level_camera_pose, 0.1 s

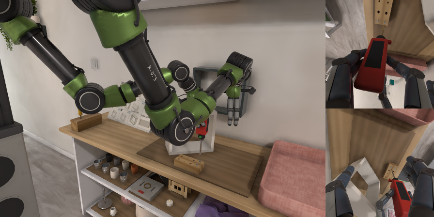R 292 287 809, 4 100 3, -19 3 -98, 119, tips 0 -69 145, 12 67 146, -12 67 146. L 173 304 783, 33 88 -33, 55 11 83, 35, tips 0 20 141, 12 -33 148, -12 -32 148. Base. Camera 1314, 0 30 95, 100 -1 0
R573572452504600503481503402119t500500500i500500500m500500500 L543576446533588467555511583035t500500500i500500500m500500500 B500500500

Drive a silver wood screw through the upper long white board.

L543576446533588467555511583020t500468481i500535488m500533490
